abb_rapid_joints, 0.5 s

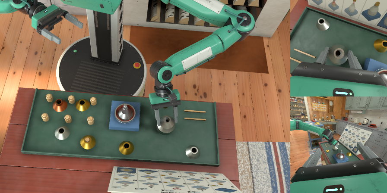R joints 77 45 -75 144 25 -32 -132, 408 39 317, 35 93 -7, 91 -32 25, 110. L joints 56 78 -66 125 -137 79 72, 539 450 74, 51 30 -81, 39 -91 -10, 57. Torso joints 565. Base. Camera 1094 403 1233, -48 -5 -88, -22 97 7
T_ROB_R: MoveAbsJ [77.4,45.0,-75.2,143.9,25.5,-31.7,-132.4], vmax, fine, tool0;
T_ROB_R: g_MoveTo 110.0;
T_ROB_L: MoveAbsJ [55.6,77.8,-66.0,124.7,-137.3,78.8,72.2], vmax, fine, tool0;
T_ROB_L: g_MoveTo 56.8;
Set_torso [565.0];
Set_base [0.0,0.0,0.0];

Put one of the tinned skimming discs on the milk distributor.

T_ROB_L: MoveAbsJ [57.0,78.0,-64.6,125.4,-135.0,80.3,71.0], vmax, fine, tool0;
T_ROB_L: g_MoveTo 46.8;
Set_base [-0.2,0.0,0.0];
